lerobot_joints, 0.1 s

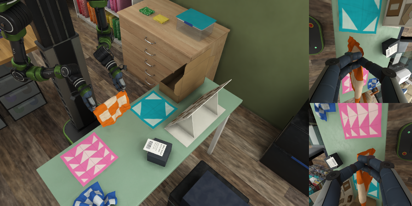R joints -29 -25 137 -33 -55 -146, 422 -121 230, 42 0 -91, -91 1 -42, 0, tips 0 0 140, 12 2 143, -12 5 144. L joints -37 -21 135 -39 -60 -140, 422 84 231, 43 0 -91, 91 1 43, 0, tips 0 3 141, 12 -5 144, -12 -6 144. Torso joints 723. Base. Camera 1191 -434 1204, -45 46 -77, 70 71 2
{"right_j1.pos": -28.9, "right_j2.pos": -24.7, "right_j3.pos": 136.8, "right_j4.pos": -32.8, "right_j5.pos": -55.0, "right_j6.pos": -146.5, "right_grip.pos": 0, "right_thumb_x.pos": 0.0, "right_thumb_y.pos": -0.3, "right_thumb_z.pos": 140.1, "right_index_x.pos": 11.5, "right_index_y.pos": 2.4, "right_index_z.pos": 143.0, "right_middle_x.pos": -11.5, "right_middle_y.pos": 4.9, "right_middle_z.pos": 144.5, "left_j1.pos": -36.8, "left_j2.pos": -21.4, "left_j3.pos": 134.7, "left_j4.pos": -39.0, "left_j5.pos": -59.9, "left_j6.pos": -140.1, "left_grip.pos": 0, "left_thumb_x.pos": 0.0, "left_thumb_y.pos": 2.8, "left_thumb_z.pos": 141.0, "left_index_x.pos": 11.5, "left_index_y.pos": -5.2, "left_index_z.pos": 143.7, "left_middle_x.pos": -11.5, "left_middle_y.pos": -6.0, "left_middle_z.pos": 144.1, "t1.pos": 723.1, "forward.pos": 0.0, "left.pos": 0.0, "turn_left.pos": 0.0}

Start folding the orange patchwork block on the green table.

{"right_j1.pos": -28.9, "right_j2.pos": -24.7, "right_j3.pos": 136.8, "right_j4.pos": -32.7, "right_j5.pos": -55.0, "right_j6.pos": -146.5, "right_grip.pos": 0, "right_thumb_x.pos": 0.0, "right_thumb_y.pos": 17.4, "right_thumb_z.pos": 128.8, "right_index_x.pos": 11.5, "right_index_y.pos": -12.0, "right_index_z.pos": 135.1, "right_middle_x.pos": -11.5, "right_middle_y.pos": -13.0, "right_middle_z.pos": 134.6, "left_j1.pos": -36.7, "left_j2.pos": -21.4, "left_j3.pos": 134.7, "left_j4.pos": -38.9, "left_j5.pos": -59.9, "left_j6.pos": -140.2, "left_grip.pos": 0, "left_thumb_x.pos": 0.0, "left_thumb_y.pos": -16.2, "left_thumb_z.pos": 128.7, "left_index_x.pos": 11.5, "left_index_y.pos": 11.8, "left_index_z.pos": 134.6, "left_middle_x.pos": -11.5, "left_middle_y.pos": 11.3, "left_middle_z.pos": 135.0, "t1.pos": 723.2, "forward.pos": 0.0, "left.pos": 0.0, "turn_left.pos": 0.0}
